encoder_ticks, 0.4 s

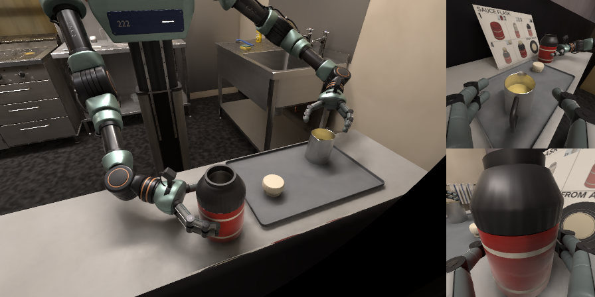R joints 31 -10 35 90 -51 -24, 651 71 61, 50 86 -13, 87 -50 0, 96, tips 0 -58 146, 12 55 147, -12 55 147. L joints -13 59 67 148 -61 -19, 474 488 117, 68 -67 -31, -70 -71 0, 104, tips 0 61 146, 12 -60 146, -12 -59 146. Torso joints 820. Base. Camera 975 -17 462, -78 24 -58, 31 95 -1
2404,1931,2442,3071,1466,1776,96,0,-58,146,12,55,147,-12,55,147,1895,2719,2808,3733,1349,1836,104,0,61,146,12,-60,146,-12,-59,146,820,0,0,2048

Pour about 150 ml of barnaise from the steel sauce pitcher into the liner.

2405,1931,2441,3071,1467,1774,81,0,-23,143,12,27,146,-12,27,146,2023,2593,2695,3575,1306,1839,92,0,55,146,12,-55,146,-12,-54,146,820,0,0,2048
